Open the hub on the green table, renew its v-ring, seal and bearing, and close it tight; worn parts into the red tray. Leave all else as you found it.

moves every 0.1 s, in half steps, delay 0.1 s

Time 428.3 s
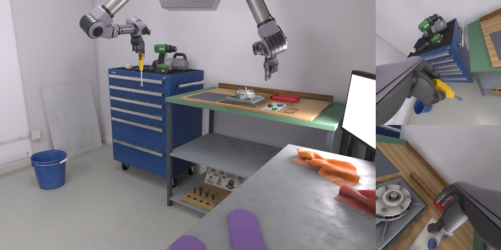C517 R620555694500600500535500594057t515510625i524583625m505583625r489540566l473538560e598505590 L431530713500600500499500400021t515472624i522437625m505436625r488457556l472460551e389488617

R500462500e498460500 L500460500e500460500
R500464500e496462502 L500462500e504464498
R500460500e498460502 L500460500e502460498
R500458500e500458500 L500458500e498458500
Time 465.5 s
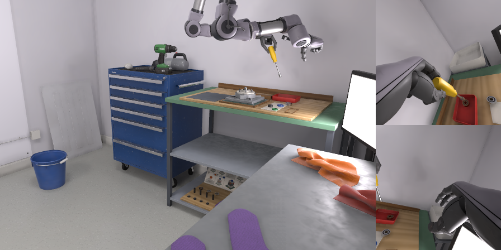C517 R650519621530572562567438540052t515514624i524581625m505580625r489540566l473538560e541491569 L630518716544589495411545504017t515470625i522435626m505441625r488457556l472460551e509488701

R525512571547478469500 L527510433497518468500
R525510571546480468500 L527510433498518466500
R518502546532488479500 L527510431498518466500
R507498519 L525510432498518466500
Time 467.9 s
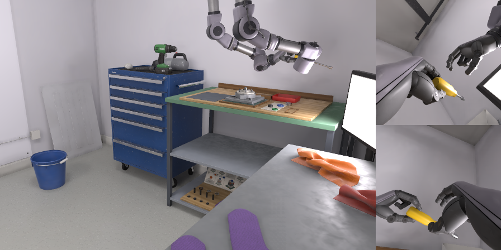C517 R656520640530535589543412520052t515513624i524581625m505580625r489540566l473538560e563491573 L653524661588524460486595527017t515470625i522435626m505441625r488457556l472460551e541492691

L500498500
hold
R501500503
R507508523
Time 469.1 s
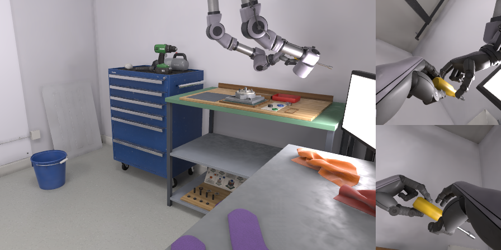C517 R660526654530534589541411521052t515513624i524581625m505580625r489540566l473538560e574490584 L653524661588524460486595527017t515470625i522435626m505441625r488457556l472460551e541492691

hold
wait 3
Rt500502500i500499500m500499500
Rt500505500i500495500m500495500
hold
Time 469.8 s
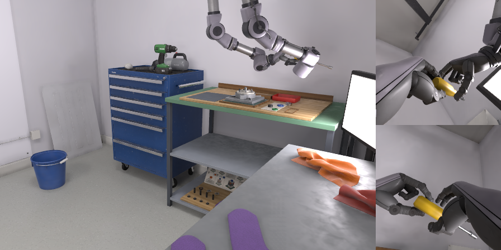C517 R660526655530534589541411521051t515514624i524580625m505580625r489540566l473538560e575489585 L653524661588524460486595527017t515470625i522435626m505441625r488457556l472460551e541492691

Rt500505500i500495500m500495500
Rt500504500i500495500m500495500
Rt500504500i500496500m500496500
Rt500504500i500496500m500495500
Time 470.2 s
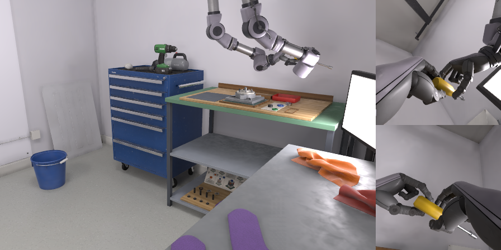C517 R660526655530534589541411521038t515520624i523573625m505573625r489540566l473538560e575489585 L653524661588524460486595527017t515470625i522435626m505441625r488457556l472460551e541492691

Rt500504500i500496500m500496500
Rt500504500i500496500m500496500
Rt500505500i500496500m500496500
Rt500500499i500496500m500496500
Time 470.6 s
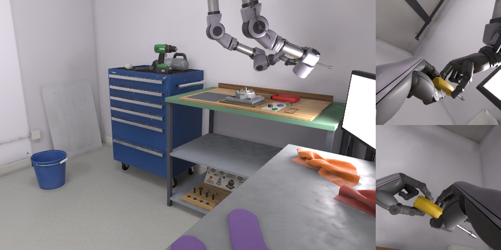C517 R660526655530534589541411521029t515524625i522568625m505568625r489540566l473538560e575489585 L653524661588524460486595527017t515470625i522435626m505441625r488457556l472460551e541492691

Rt500499500i500496500m500501500
Ri500495500m500501500
Rt500506499i500498499m500497499
Rt502522494i499491497m500489496r500500498l500500498
Rt503535487i499484494m500483493r500500497
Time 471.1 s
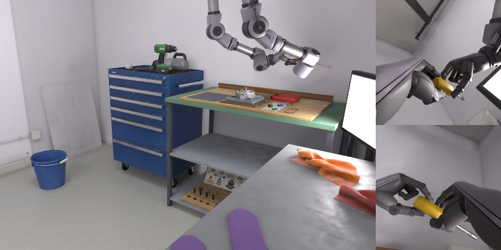C517 R660526655530534589541411521027t515523625i522565625m505567625r489540566l473538560e575489585 L653524661588524460486595527017t515470625i522435626m505441625r488457556l472460551e541492691

Rt504539483i498481493m500482492r500500497l500500497
Ri498480492m500481491r500500497
Rr500500497l500500498
Rt505537484r500500497l500500498
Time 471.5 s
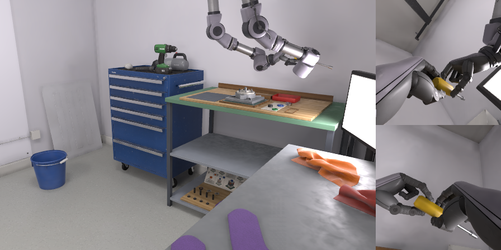C517 R660526655530534589541411521023t514527624i522564625m505565625r489540562l473538557e575489585 L653524661588524460486595527017t514470625i522435626m505441625r488457556l472460551e541492691

Rr500500497l500500498
Lt505469487i498524490m500507497
Rr500501497l500501498 Lt502487497i499510497m500503499
Lt500501500i500499500m500499500
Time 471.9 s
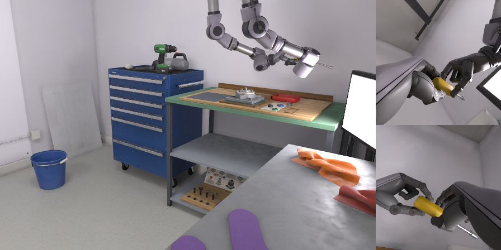C517 R660526655530534589541411521022t514527624i522564625m505565625r489540559l473538555e575489585 L653524661588524460486595527017t514470625i522435626m505441625r488457556l472460551e541492691

hold
Rt506538483r500501499l500501498 Lm500499500
Lt500500499i500500499m500499500
Lt500502500i500498500m500497500
Lt501506500i501494500m500492500r500501502l500501502
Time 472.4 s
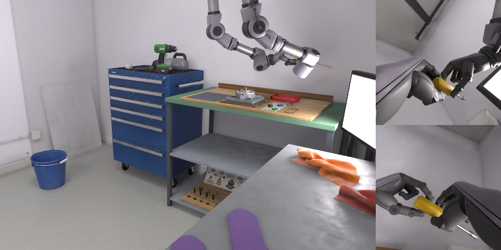C517 R660526655530534589541411521022t515527624i522564625m505564624r488542556l472539552e575489585 L653524661588524460486595527022t514473625i522432626m505439625r488457556l472460551e541492691

Lt501507500i501492500m500489500r500501505l500501504
Lt501508499i501491499m500489500r500501506l500501504
Lt500508500i501491500m500490500r500501506l500501505
Lt500508500i501492500m500491500r500501505l500501504
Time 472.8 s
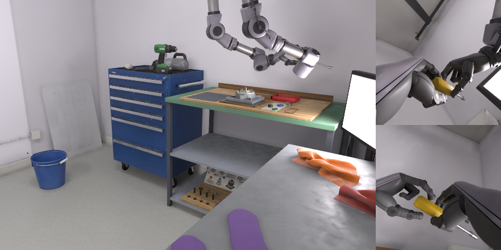C517 R660526655530534589541411521022t515527624i522564625m505564624r488542556l472540551e575489585 L653524661588524460486595527039t515480625i523424625m505428625r488459560l473461555e541492691

Li500496500r500501504l500501503
hold
Li500502500l500500501
Lm500499500l500500501
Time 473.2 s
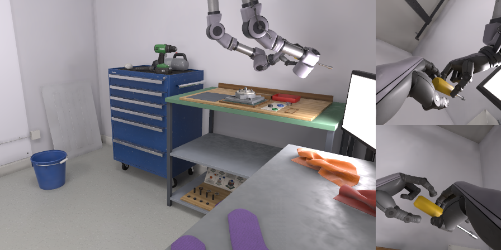C517 R660526655530534589541411521022t515527624i522564625m505564624r488542556l472540551e575489585 L653524661588524460486595527054t515488625i524418625m505419625r489460566l473462559e541492691

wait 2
L500500496507502499500
L501498494513506500500
L500498491515508500500
L501498494513506501500
